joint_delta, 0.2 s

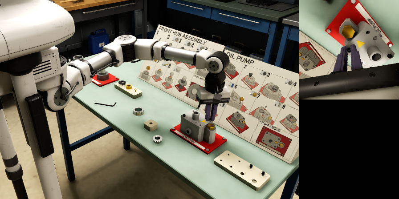R joints -11 96 88 90 84 92 48, 699 -312 92, 0 0 -100, -80 61 0, 9. Torso joints 632. Base. Camera -131 -783 717, 62 59 -51, 69 -72 1

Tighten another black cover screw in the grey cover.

R500493492499508505799491 B500500500
